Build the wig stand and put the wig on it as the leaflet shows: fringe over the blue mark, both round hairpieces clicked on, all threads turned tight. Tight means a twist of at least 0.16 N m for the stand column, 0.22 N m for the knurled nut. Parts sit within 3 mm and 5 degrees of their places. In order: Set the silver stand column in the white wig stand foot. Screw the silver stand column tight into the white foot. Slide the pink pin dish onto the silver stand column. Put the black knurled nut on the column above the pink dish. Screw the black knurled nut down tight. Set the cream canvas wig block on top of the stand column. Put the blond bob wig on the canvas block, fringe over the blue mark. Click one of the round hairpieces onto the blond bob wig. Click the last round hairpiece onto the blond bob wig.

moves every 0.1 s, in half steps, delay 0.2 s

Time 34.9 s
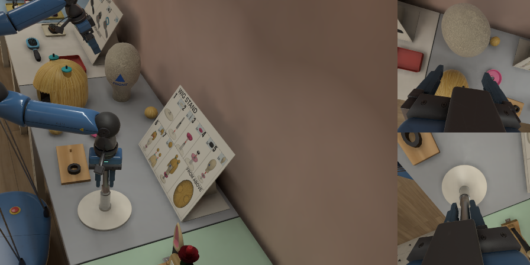C537 R463741483499600500597501526030e384670484 L423703637536591522551500414094e335672586

R498500501500498500500
hold
hold
R496500499501548502500
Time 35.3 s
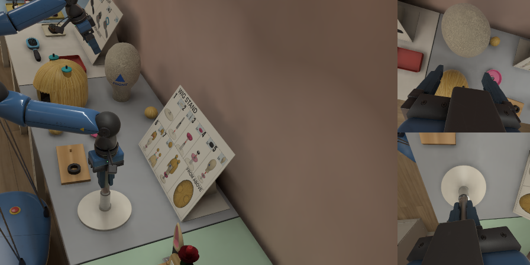C537 R463741483500600500585500552018e384670484 L423703637536591522551500414094e335672586

R496500499501594502500
R496500499501610502500
R496500499501612502500
R496500499501614502500
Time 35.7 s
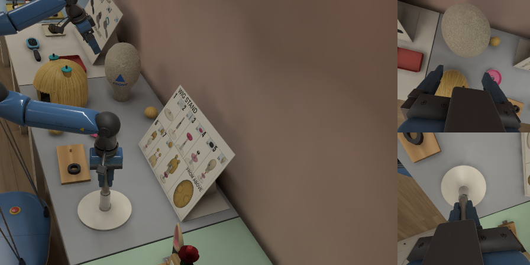C537 R463741483500600500599500510018e384670484 L423703637536591522551500414094e335672586

R496500499500614500500
R496500499500612500500
R496500499502612499500
R496500499502614499500
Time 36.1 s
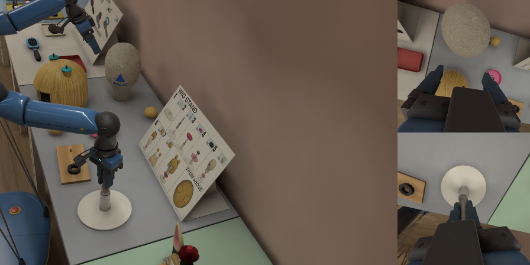C537 R463741483500600500574500433018e384670484 L423703637536591522551500414094e335672586

R496500499502614499500
R496500499502614499500
R496500499500614500500
R496500499500614500500
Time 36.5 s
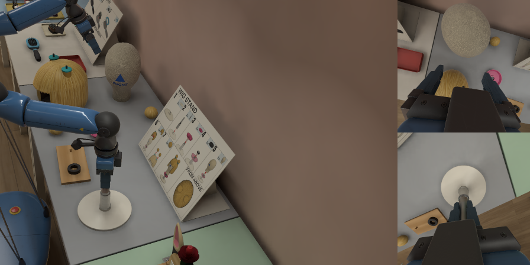C537 R463741483501600500499500400018e384671484 L423703637536591522551500414094e335672586

R496500499500612500500
R496500499500612500500
R496500499500614500500
R496500499500614500500
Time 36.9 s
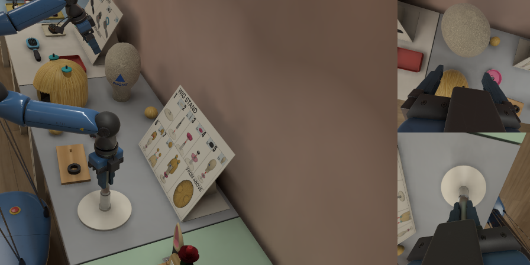C537 R463741483500600500425500434018e384670484 L423703637536591522551500414094e335672586

R496500499500614500500
R496500499500614500500
R496500499500612500500
R496500499500612500500
